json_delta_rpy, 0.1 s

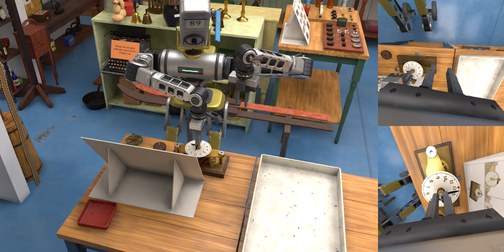R 424 93 131, 0 0 -100, 100 -9 0, 13. L 330 250 272, 0 0 -100, 26 96 0, 28. Base. Camera 1556 278 1049, -79 -16 -59, -19 98 0

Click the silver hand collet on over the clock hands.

{"right": {"rotation": {"roll": 0.1, "pitch": -0.2, "yaw": 0.0}, "grip": 0.23}}
